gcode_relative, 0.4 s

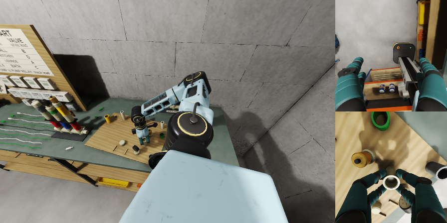R 317 -417 60, 0 0 -100, -59 80 0, 18, tips 19 -17 131, 19 17 131, -19 16 131, -19 -16 131. L 292 259 396, 0 0 -100, 0 -100 0, 112, tips 19 66 131, 19 -66 131, -19 -66 131, -19 66 131. Base. Head -74 43. Camera 74 -81 663, 20 -71 -68, -96 -27 0

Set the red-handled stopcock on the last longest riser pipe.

T1 G91 G1 X0.0 Y0.0 Z0.0 A0.0 B0.0 C0.0 S0.0
T1 M100 (thumb) 0.1 2.9 -0.8
T1 M100 (index) 0.0 -3.8 -1.2
T1 M100 (middle) 0.0 -3.6 -1.2
T1 M100 (ring) 0.0 3.5 -1.3
